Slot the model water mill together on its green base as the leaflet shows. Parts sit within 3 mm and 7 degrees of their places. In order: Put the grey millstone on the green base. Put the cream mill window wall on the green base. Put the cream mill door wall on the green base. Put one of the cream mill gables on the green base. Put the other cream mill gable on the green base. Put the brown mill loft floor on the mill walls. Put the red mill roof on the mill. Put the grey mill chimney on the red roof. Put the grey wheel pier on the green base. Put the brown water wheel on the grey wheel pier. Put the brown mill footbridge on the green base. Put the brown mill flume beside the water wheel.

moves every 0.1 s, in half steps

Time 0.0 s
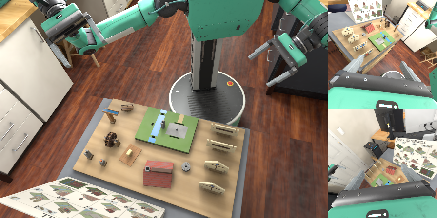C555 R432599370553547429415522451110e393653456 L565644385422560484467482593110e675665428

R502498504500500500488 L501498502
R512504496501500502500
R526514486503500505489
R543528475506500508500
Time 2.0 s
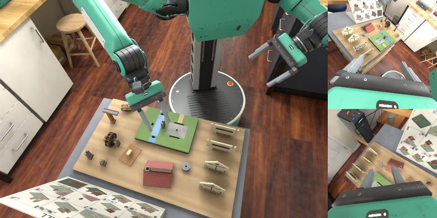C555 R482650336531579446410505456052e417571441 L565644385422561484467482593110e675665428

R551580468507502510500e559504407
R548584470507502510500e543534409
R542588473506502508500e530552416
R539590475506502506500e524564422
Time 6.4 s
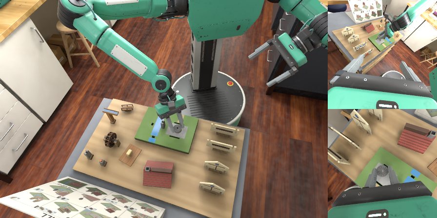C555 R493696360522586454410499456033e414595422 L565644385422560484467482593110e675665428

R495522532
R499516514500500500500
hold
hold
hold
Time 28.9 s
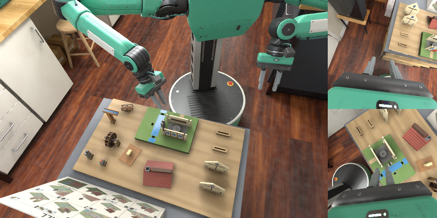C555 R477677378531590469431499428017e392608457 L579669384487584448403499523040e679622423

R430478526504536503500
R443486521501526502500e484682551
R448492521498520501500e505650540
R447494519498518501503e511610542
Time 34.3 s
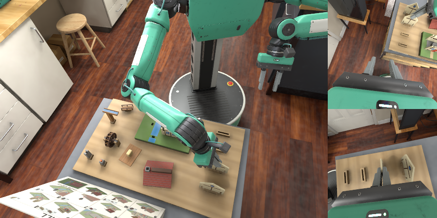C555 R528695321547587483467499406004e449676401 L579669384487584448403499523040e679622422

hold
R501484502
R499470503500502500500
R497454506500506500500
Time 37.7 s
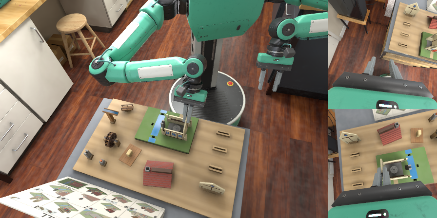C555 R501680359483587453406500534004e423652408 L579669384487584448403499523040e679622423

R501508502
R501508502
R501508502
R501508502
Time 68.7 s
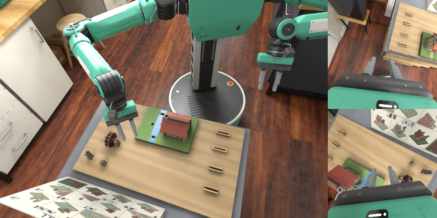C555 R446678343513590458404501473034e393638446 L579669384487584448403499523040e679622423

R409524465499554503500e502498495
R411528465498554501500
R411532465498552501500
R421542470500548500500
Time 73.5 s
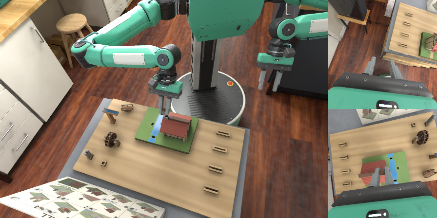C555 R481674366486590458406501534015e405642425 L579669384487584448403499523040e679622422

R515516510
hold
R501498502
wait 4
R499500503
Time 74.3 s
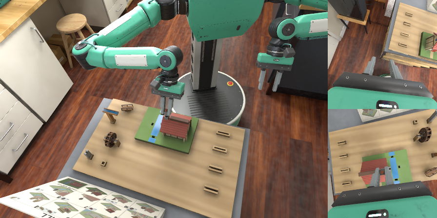C555 R482675366486590458406501534015e406644424 L579669384487584448403499523040e679622423

hold
hold
hold
R501500502
R501502502
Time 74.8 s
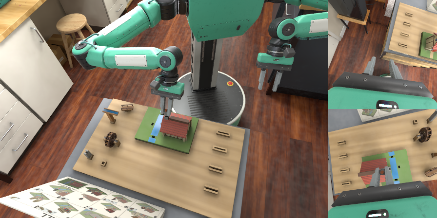C555 R482676366486590458406501534015e406644424 L579669384487584448403499523040e679622423

R501506502
R501508502
R501508502
R501506502
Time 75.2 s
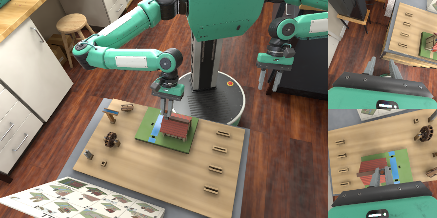C555 R482678366486590458406501534015e406644425 L579669384487584448403499523040e679622423

R501506502
R501508502
R501506502
hold
hold
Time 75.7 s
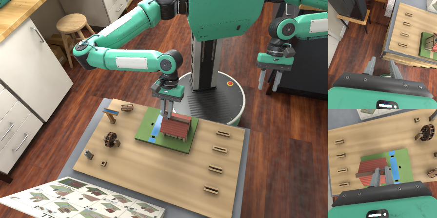C555 R482679366486590458406501534015e406645425 L579669384487584448403499523040e679622423

R501500502500500500510
hold
hold
hold
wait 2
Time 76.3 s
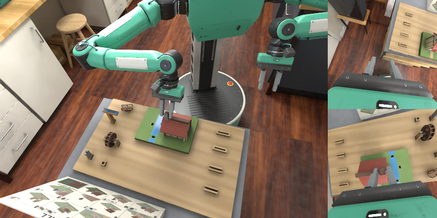C555 R482680366486590458406501534025e406645425 L579669384487584448403499523040e679622423

R501484502
R499468503e502484495
R493450499e498476496
R479442495
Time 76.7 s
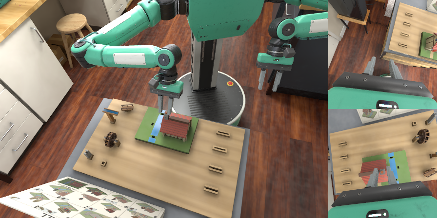C555 R480672366486590458406501534025e405642425 L579669384487584448403499523040e679622422

R449454484498500501500
R420472472498500501503
R407488470498500501500
R404498469
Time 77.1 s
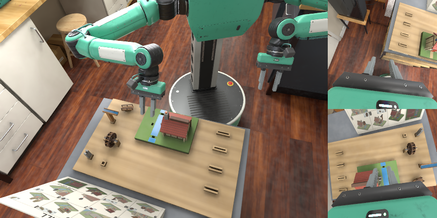C555 R463667360485589457406501534028e399638435 L579669384487584448403499523040e679622423

R406504468496500502500
R409508469
R408512472
R407514470496502502500
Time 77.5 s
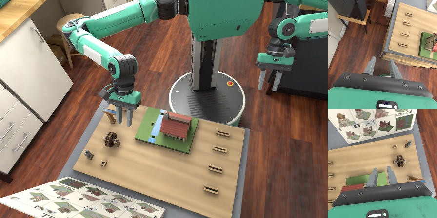C555 R441669353485589456406501534028e393636447 L579669384487584448403499523040e679622423

R409518469496502502503
R410520471
R411524473496500502500
R413526472
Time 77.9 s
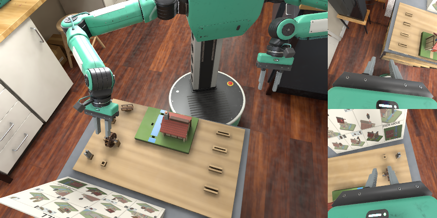C555 R420675346484587454406500534031e391634454 L579669384487584448403499523040e679622423

R415532473
R417538472498500501500
R422546473496500502500
R434552478
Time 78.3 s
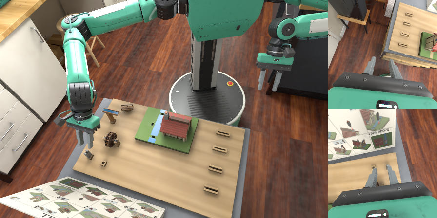C555 R402685339483587453406500534031e390635455 L579669384487584448403499523040e679622423

R458550489
R482540496
R497520499
hold
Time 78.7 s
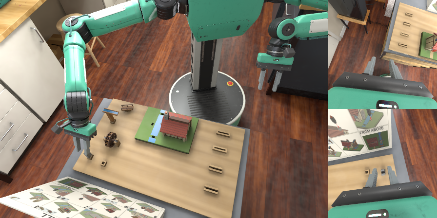C555 R398692338483587453406500534031e390636455 L579669384487584448403499523040e679622423

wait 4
R504496503
hold
hold
hold
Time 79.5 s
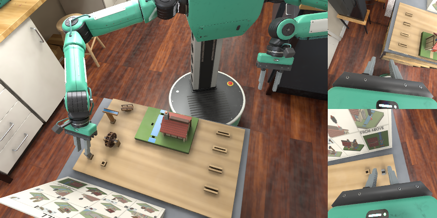C555 R398692338483587453406500534031e390636455 L579669384487584448403499523040e679622423

R501518502
R501540502498498501500e502500490
R501544502e502502492
R501534502
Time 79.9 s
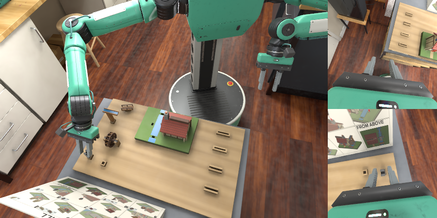C555 R398699338483586452406500533031e391636454 L579669384487584448403499523040e679622423

R504520503
hold
hold
R501496502500500500469
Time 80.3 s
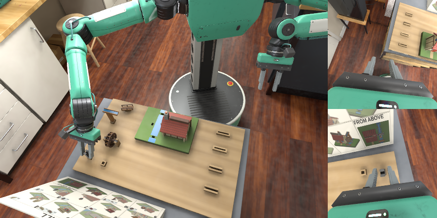C555 R398702338483586452406500533031e391637454 L579669384487584448403499523040e679622423

hold
hold
hold
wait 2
R501482502
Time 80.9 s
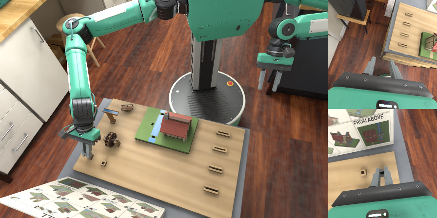C555 R398702338483586452406500533011e391637454 L579669384487584448403499523040e679622423

R504464503
R511442508
R524430515
R550432526
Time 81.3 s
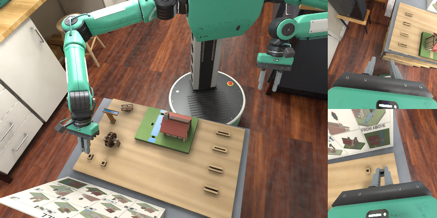C555 R400691339483586452406500533011e390635456 L579669384487584448403499523040e679622423

R573446540
R586462547
R592478549
R595494551
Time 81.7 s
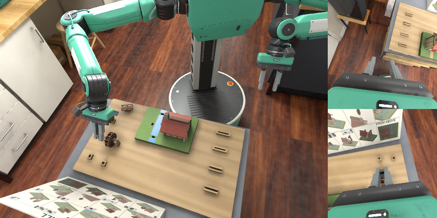C555 R418682348483586452406500533011e389633459 L579669384487584448403499523040e679622423

R598502552
R597506550
R595512551
R593518551
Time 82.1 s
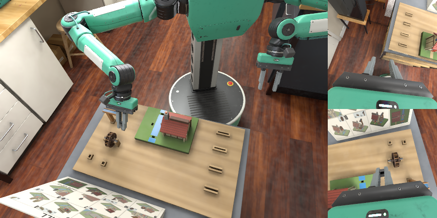C555 R440684359483586452406500533011e390634457 L579669384487584448403499523040e679622423

R594524550
R592530549e515522456
R581534545
R558536533
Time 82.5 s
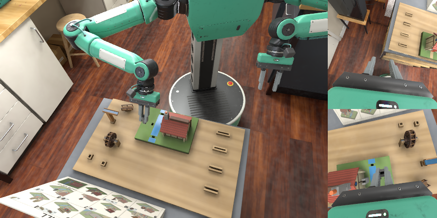C555 R459691369483586452406500533011e393639449 L579669384487584448403499523040e679622422

R534538518
R514522509
R505506504
hold
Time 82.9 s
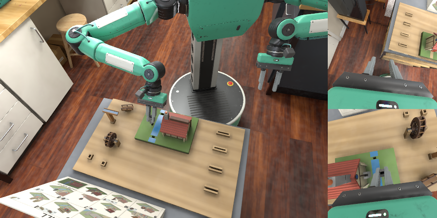C555 R464697372483586453406500533011e394642446 L579669384487584448403499523040e679622422

hold
R501500502
R501504502
R501508502
R501508502
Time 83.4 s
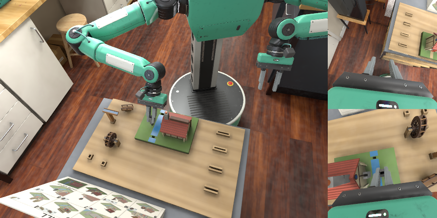C555 R464698372483586453406500533011e394642446 L579669384487584448403499523040e679622423

R501508502
R501508502
R501506502
R501506502
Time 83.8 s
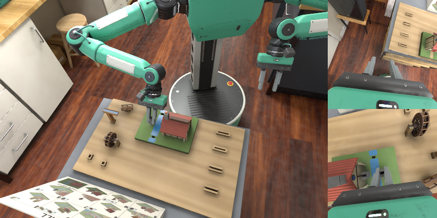C555 R464700372483586453406500533011e394643446 L579669384487584448403499523040e679622423

R501506502
hold
hold
R501500502500500500510
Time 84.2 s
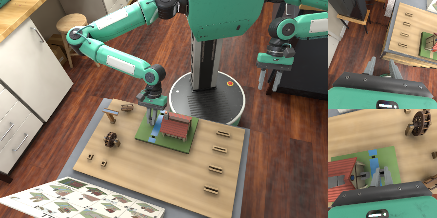C555 R463701372483586452406500533011e394643446 L579669384487584448403499523040e679622423

hold
R501498502
hold
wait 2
R501484502
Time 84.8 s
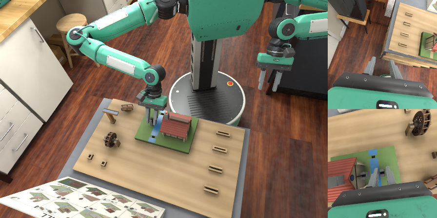C555 R464701372483586452406500533021e394643446 L579669384487584448403499523040e679622423

R501468502
R498452501
R492440498500500500503
R463444486502500499500
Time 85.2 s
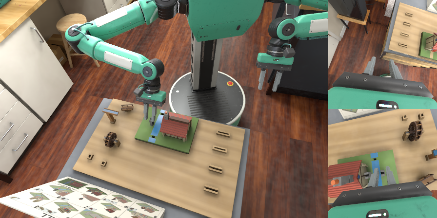C555 R462691371483586452406500533022e393641447 L579669384487584448403499523040e679622422

R433456472504500498504
R416472465504500498500
R411482466504500498504
R411490466504500500500
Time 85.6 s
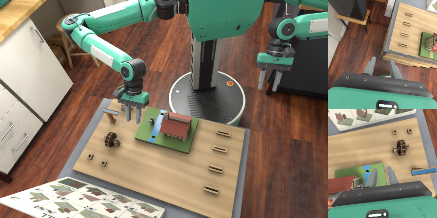C555 R445685364485588455406501533030e390635456 L579669384487584448403499523040e679622423

R413494465
R413502465502500499500
R420508468504500498506
R443516478
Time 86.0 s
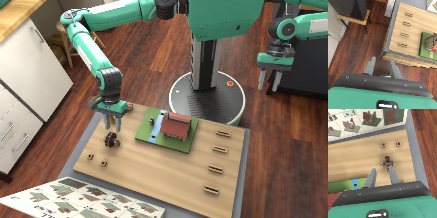C555 R426685356486590458406501533036e389632460 L579669384487584448403499523040e679622423

R467520488
R487512498
R498502501
hold
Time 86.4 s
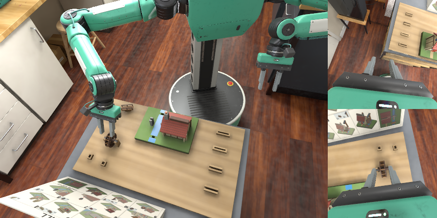C555 R421689354486590458406500533036e389632461 L579669384487584448403499523040e679622423

hold
R502516504500502500500
R502534504
R501538502
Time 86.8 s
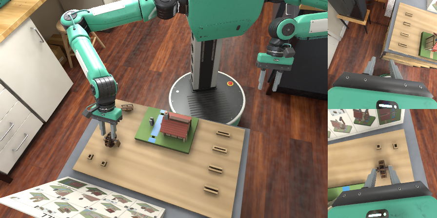C555 R421694354485590458406500534036e389633460 L579669384487584448403499523040e679622423

R503532501
R502518504
hold
R501496502
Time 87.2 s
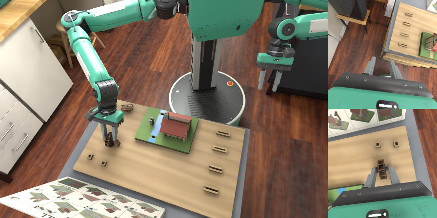C555 R421698354485590458406500534036e389634460 L579669384487584448403499523040e679622423

R503496501500500500464
hold
hold
hold
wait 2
